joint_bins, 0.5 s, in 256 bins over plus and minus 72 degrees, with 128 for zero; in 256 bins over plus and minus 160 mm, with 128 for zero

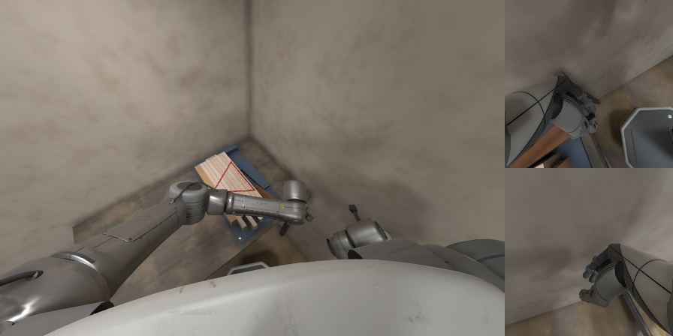R joints -38 16 -8 133 -27 -100 107, 195 -458 126, 10 -3 -99, -23 -97 1, 23, tips 15 31 134, 25 70 135, 7 70 135, -11 71 131. L joints 52 -5 -93 83 44 -69 45, 334 -234 58, -27 34 -90, -40 81 42, 18, tips 15 -32 134, 25 -64 136, 6 -67 136, -11 -68 132. Torso joints 924. Base. Head -10 54. Camera 124 -17 804, 57 -10 -81, -18 -98 0

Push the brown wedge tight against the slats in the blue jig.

128 128 128 128 128 128 128 57 128 128 128 128 128 128 128 128 128 128 128 128 127 126 124 120 129 135 126 0 129 122 128 128 133 128 128 135 128 128 136 127 129 128 128 128 128 128
